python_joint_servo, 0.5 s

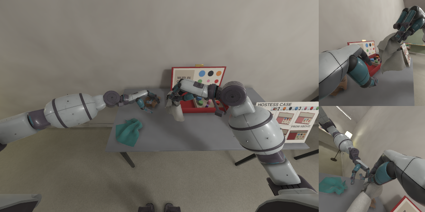R joints 26 39 -12 132 77 -56 -19, 527 -73 355, 29 53 -80, 37 71 60, 0, tips 21 49 154, 26 68 156, 9 56 79. L joints 66 57 -78 112 117 -18 -14, 580 32 230, -14 -70 -70, -75 54 -38, 33, tips 21 -21 153, 22 -95 155, 8 -54 92. Torso joints 553. Base. Head 0 48. Camera 128 0 732, 67 0 -74, 0 -100 0
right.servo_j([0.448, 0.678, -0.202, 2.306, 1.342, -0.979, -0.335])
right.gripper.move(0.000)
right.move_thumb(0.021, 0.049, 0.154)
right.move_index(0.026, 0.068, 0.156)
right.move_middle(0.009, 0.056, 0.079)
left.servo_j([1.155, 0.997, -1.356, 1.956, 2.041, -0.306, -0.244])
left.gripper.move(0.033)
left.move_thumb(0.021, -0.021, 0.153)
left.move_index(0.022, -0.095, 0.155)
left.move_middle(0.008, -0.054, 0.092)
torso.move(0.553)
base.move(0.000, 0.000, 0.000)
head.move(0.000, 0.837)

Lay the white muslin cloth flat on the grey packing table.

right.servo_j([0.448, 0.678, -0.202, 2.306, 1.343, -0.978, -0.336])
right.move_thumb(0.024, 0.078, 0.142)
right.move_index(0.030, 0.038, 0.143)
left.servo_j([1.301, 0.943, -1.519, 1.906, 2.031, -0.332, 0.064])
left.gripper.move(0.035)
left.move_thumb(0.021, -0.020, 0.153)
left.move_index(0.021, -0.097, 0.155)
head.move(0.002, 0.836)
